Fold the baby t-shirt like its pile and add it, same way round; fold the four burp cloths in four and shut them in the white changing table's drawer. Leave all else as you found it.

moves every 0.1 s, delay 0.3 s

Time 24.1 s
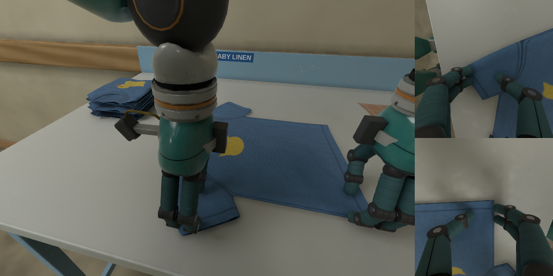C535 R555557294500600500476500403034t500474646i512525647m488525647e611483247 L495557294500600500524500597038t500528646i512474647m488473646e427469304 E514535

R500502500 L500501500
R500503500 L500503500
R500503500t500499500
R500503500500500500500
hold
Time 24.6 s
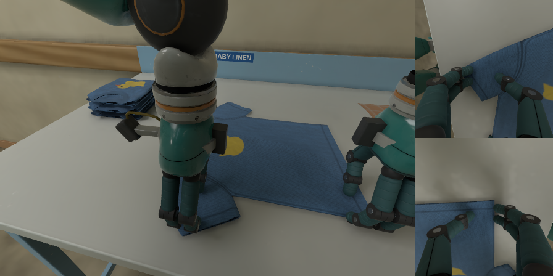C535 R555558294500600500476500403033t500475645i512525647m488525647e611483247 L495558294500600500524500597038t500528646i512474647m488473646e427470304 E514535

Li500499500
Rt500498501
R500503499 L500502500
R500505499t500497501 L500503500
Lt500499500i500499500m500500501
R500505500
hold
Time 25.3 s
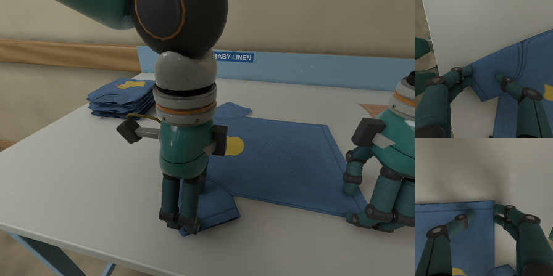C535 R555558294500600501476501403033t500475645i512525647m488525647e611483247 L495558294500600500524500597038t500528646i512473647m488473646e427470304 E514535

hold
R500504500t500501500i500498500m500498500 Lt500496499i500502500m500502500
R500503500t500508498i500493498m500493498 Lt500490497i500507498m500507498
Rt500518494i500486496m500486496 Lt500482494i500514496m500514496
Rt500526489i500479493m500479493 Lt500475490i500520494m500520494
Rt500523490i500481493m500481493 L500500500t500477490i500519494m500519494
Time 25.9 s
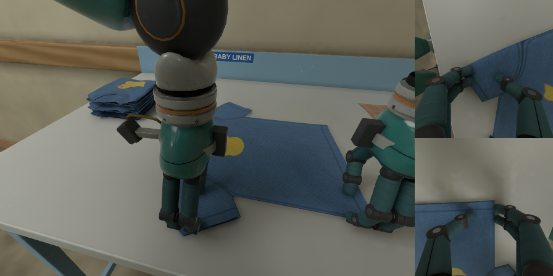C535 R555558294500600501476501403033t500475645i512525646m488525646e611483247 L495558294500600500524500597037t500527645i512474646m488473646e427470304 E514535

R500499500t500511497i500489497m500489497 Lt500488496i500512497m500512497
Rt500503501i500496500m500495500 Lt500498502i500504501m500504501
Rt500500502i500498501m500498501 Lt500501503i500502501m500501501
Rt500497503i500500501m500500501 Lt500504503i500499501m500498501
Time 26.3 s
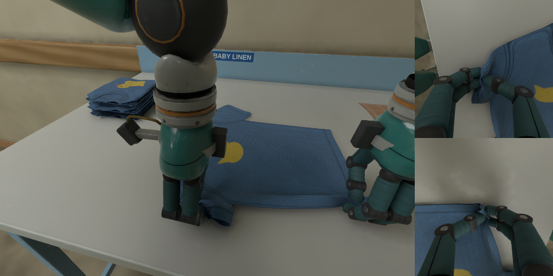C535 R555559294500600500476500403000t500495638i512508642m488509642e611484247 L495559294500600500524500597000t500504637i512491642m488491641e427470304 E514535

Rt500491504i500505502m500505502 Lt500511504i500493502m500493502
Rt500487504i500509502m500509502 Lt500515505i500490503m500489503
Rt500488504 Li500491503
Rt500489503 Lt500507502i500494501m500493502
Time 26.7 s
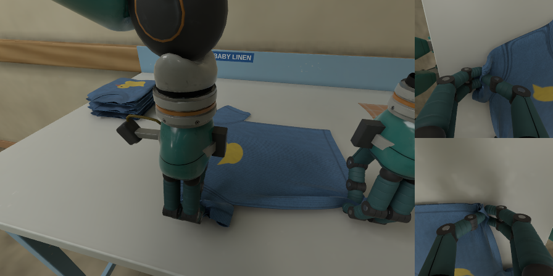C535 R555558294500600500476500403000t500494641i512509644m488509644e611483247 L495559294500600500524500597000t500506641i512491644m488491643e427470304 E514535

Rt500493503i500501501m500501501 Lt500503501i500498500m500497501
Rt500494502 Lm500498501
Rt500501500i500499499m500498499
Rt500506498i500495498m500495498 Lt500496499i500503499m500502500
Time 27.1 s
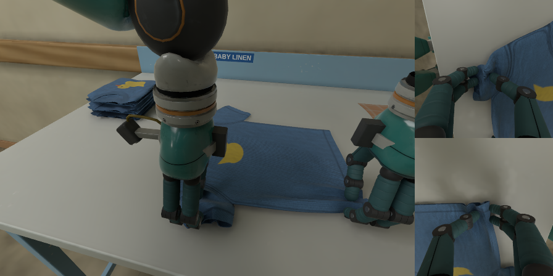C535 R555558294500600500476500403017t500483644i512517646m488518646e611483247 L495558294500600500524500597020t500519645i512482647m488482646e427470304 E514535

Rt500508498i500494498m500494498 Lt500492498i500506499m500505499
Ri500496499m500496499 Lt500491497i500507498m500506498
Rt500505499i500496499m500496499 Lt500491497i500507498m500507498
Rt500504499i500496499m500496499 Lt500492497i500507498m500507498
Rt500504499i500496499m500496499 Lt500494498i500506499m500506499
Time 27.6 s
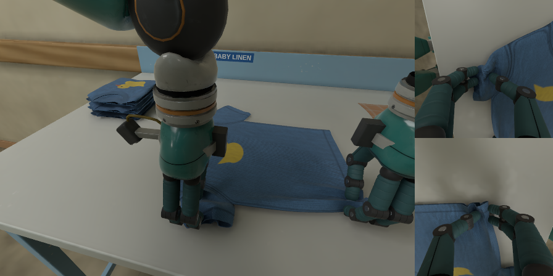C535 R555558294500600501476500403010t500487643i512514645m488514645e611483247 L495558294500600500524500597015t500516644i512484646m488484646e427470304 E514535

Lt500495499i500506499m500505499
Rt500505498i500495499m500495499 Lt500493497i500507498m500506498
Rt500515492i500487495m500487495 Lt500483491i500515493m500514494
Rt500525485i500479490m500479490 Lt500476485i500521489m500519490
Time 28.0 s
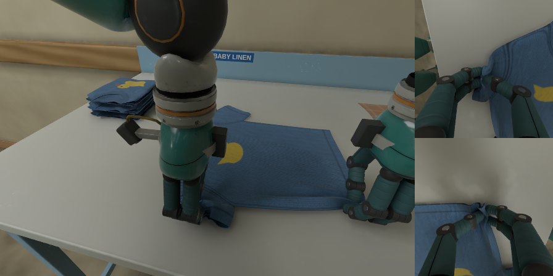C535 R555558294500600500476500403001t500492642i512510644m488510644e611483247 L495559294500600500524500597000t500507641i512491644m488491644e427470304 E514535

Rt500525484m500479489 Lm500519490
Ri500480489m500479489 Lt500476484m500519490
Ri500479489 Li500522489
hold
hold
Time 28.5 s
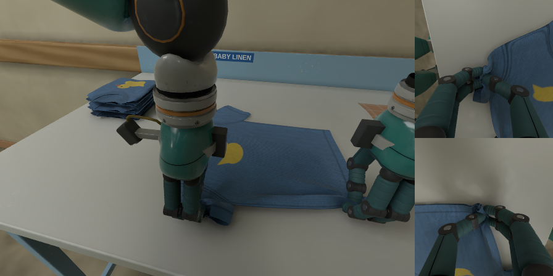C535 R555558294500600500476500403000t500495642i512507644m488508644e611483247 L495559294500600500524500597000t500505642i512492644m488494643e427470304 E514535

Rt500524484 Lm500519490
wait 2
R500498499 L501494502
R500495498 L501488504
R499492497 L501484504
R499491497 L501483503
R499489497 L501482502
R499488496 L500481502
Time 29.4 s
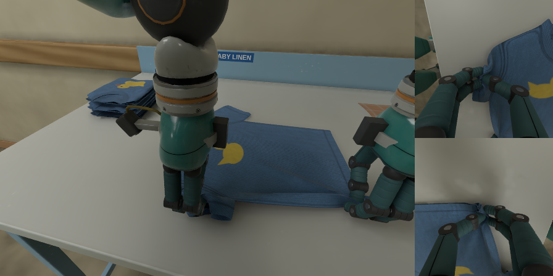C535 R555557293500600500476500403000t500495642i512507644m488508644e612483247 L495555295500600500524500597000t500505642i512492644m488494644e427469304 E514535

R498486496 L500479501
R499484497 L500477500
R499482497 L500475500e499482499
R499480496 L500473500m500519490
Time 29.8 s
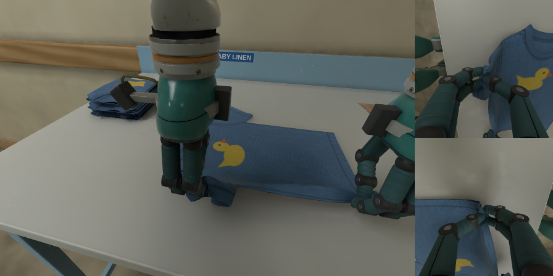C535 R555552292500600500476500403000t500495642i512507644m488508644e613480246 L495547296500600500524499597000t500505642i512492644m488494644e426464304 E514535

R499477496 L500471500
R498475496 L500469500
R498474496 L499468500
R498473496 L500468499
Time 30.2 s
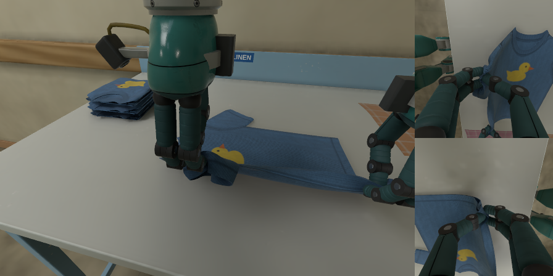C535 R554543290500600500477500403000t500495642i512507644m488508644e614476246 L495535296500600500524499597000t500505642i512492645m488494644e425457303 E514535

R499472495 L500467500
R499471495 L500467499
R499471495 L500467499
R498471496 L500467500500500501500
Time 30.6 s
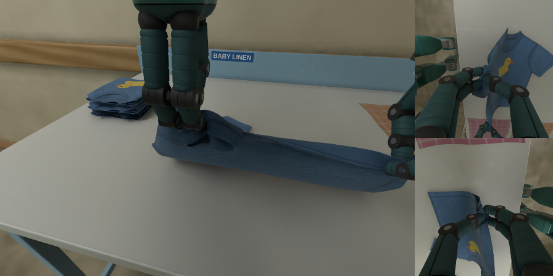C535 R553532288500600500477500403000t500495642i512507644m488508644e615471246 L495521296501600500524500597000t500505642i512492645m488495644e423449302 E514535

R498472495 L500468500e499481494
R498473495 L500470499e499482494
R498473495 L500471499e498484495
R498475494e500484499 L499474499
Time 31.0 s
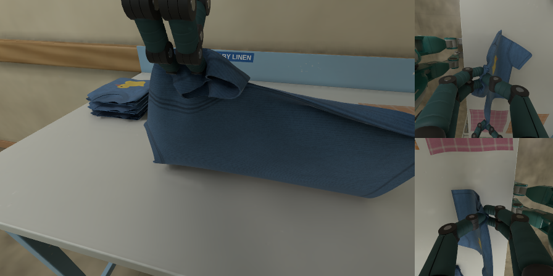C535 R553519286500600501477501403000t500495642i512507644m488508644e616464245 L495507295500600500524500597000t500505642i512492645m488495644e422441300 E514535

R498476494 L499475499
R498477494 L500474498
R498479493 L500477497
R498478493 L499477496
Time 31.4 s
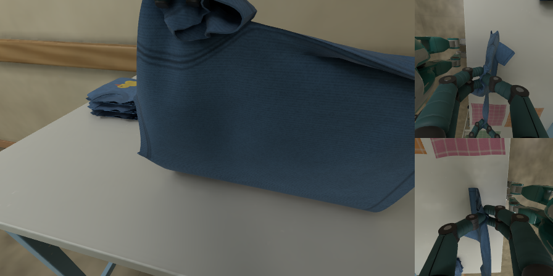C535 R552507284500600501477501403000t500495642i512507644m488508644e616457245 L495494295500600500524500597000t500505642i512492645m488495644e421434298 E514535

R498479492 L499477495
R498479492 L498478494
R498479491 L498478493
R498479491 L498479492
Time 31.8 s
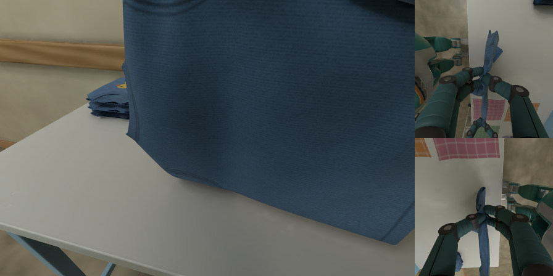C535 R551498280500600500477501403000t500495642i512507644m488508644e615452244 L495484293500600500524500597000t500505642i512492645m488495644e421430295 E514535

R497480491 L498480492
R497480491 L498480491
R497480490 L498480490
R498480490 L497481490
